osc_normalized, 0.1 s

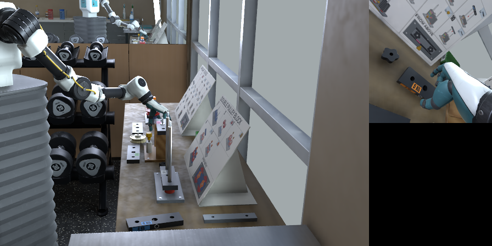R 593 -309 40, -13 -12 -98, 69 -73 0, 47, tips 15 4 124, 15 89 125, 7 43 74, -10 40 66, -21 39 59. Base. Camera -825 -1588 661, 75 60 -30, 63 -78 2

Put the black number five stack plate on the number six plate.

[-0.005, -0.004, -0.047, 0.000, 0.000, 0.000, 0.03, 0.000, 0.000, 0.000, 0.000, 0.000, 0.000, 0.000, 0.000, 0.000, 0.000, 0.000, 0.000, 0.000, 0.000, 0.000, 0.000, 0.000, 0.000]
